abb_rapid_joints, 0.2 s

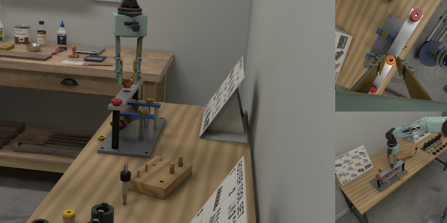R joints 5 25 94 0 61 87, 779 -65 1084, 0 -1 -100, -100 3 0, 43. Torso joints 13. Camera 386 -1909 1558, 28 91 -30, 96 -27 6
MoveAbsJ [4.8,25.2,93.6,-0.5,61.0,87.2], vmax, fine, tool0;
g_MoveTo 42.7;
Set_torso [13.1];

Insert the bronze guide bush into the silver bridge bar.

MoveAbsJ [4.8,25.6,94.3,-0.5,59.9,87.2], vmax, fine, tool0;
g_MoveTo 33.0;
